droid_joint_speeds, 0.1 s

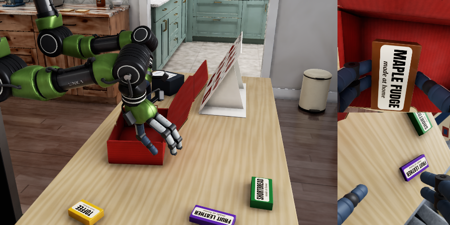R joints 8 10 95 19 -110 29, 590 -259 152, 52 -7 -85, 68 -58 46, 71, tips 0 -44 146, 12 43 147, -12 44 147. L joints -11 5 96 39 -90 106, 489 71 114, 0 0 -100, 3 -100 0, 50, tips 0 33 145, 12 -34 146, -12 -34 146. Torso joints 719. Base. Camera 669 -1036 600, -8 91 -41, 100 9 0

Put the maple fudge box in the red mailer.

[0.00, 0.00, 0.01, 0.00, 0.00, 0.00, 0.43, 0.000, 0.000, 0.000, 0.000, 0.000, 0.000, 0.000, 0.000, 0.000, 0.00, -0.01, -0.19, 0.00, 0.16, -0.13, 0.72, 0.000, 0.000, 0.000, 0.000, 0.000, 0.000, 0.000, 0.000, 0.000, 0.000, 0.000, 0.000, 0.00]
